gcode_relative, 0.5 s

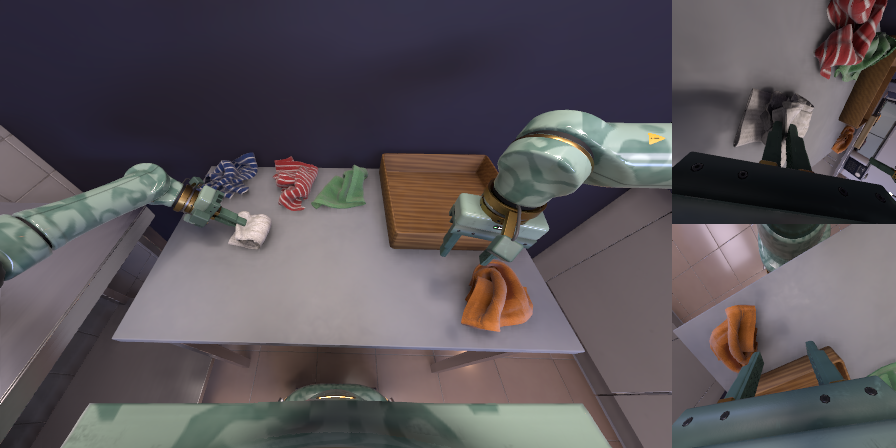R 363 -237 980, -1 0 -100, 27 96 0, 60. L 536 266 851, 3 -70 -71, 4 -71 70, 8. Base. Head 0 52. Camera 152 0 1338, 62 0 -79, 0 -100 0

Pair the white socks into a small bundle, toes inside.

T2 G91 G1 X-0.5 Y4.1 Z-3.6 A-1.2 B0.0 C0.0 S8.2
